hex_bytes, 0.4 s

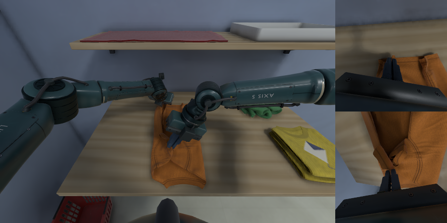R 15 359 280, -41 91 0, 91 41 1, 4. L -20 388 581, 11 75 66, 95 12 -29, 2. Base. Head 0 38. Camera 1206, 0 62 79, 100 0 0

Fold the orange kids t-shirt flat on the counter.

7FB9DD82092E808804F437F88618358B87B17D1F94800800800800800
